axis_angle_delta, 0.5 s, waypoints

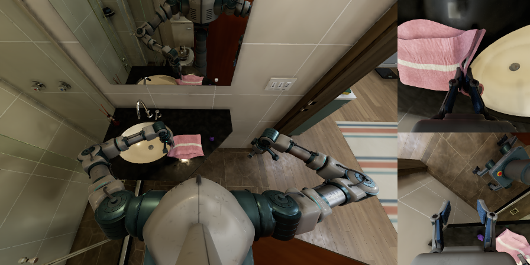R 325 -335 991, 0 -1 -100, -69 73 0, 58. L 408 184 923, 0 -13 -99, -3 99 -13, 5. Base. Head 0 62. Camera 52 -1 1771, 47 0 -88, 0 -100 0

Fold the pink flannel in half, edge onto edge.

right position: 0.0 -0.1 0.0
left position: 0.0 -2.3 0.7; rotation: 1.00 0.05 0.08 21.1; gripper: 0.0
base: 0.0 0.0 0.0
head: 0.1 0.0
